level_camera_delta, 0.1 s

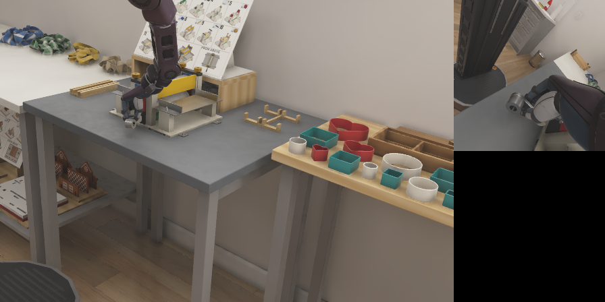R -229 543 1389, -1 100 1, -94 -1 35, 1, tips 13 33 104, 20 46 105, 5 46 106, -8 34 50, -18 34 45. Base. Camera 1415, 3 40 91, 100 -8 0

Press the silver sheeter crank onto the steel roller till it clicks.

R484491497502482499499t502517493i498491496m500490495r500501498l500501498 B500500500
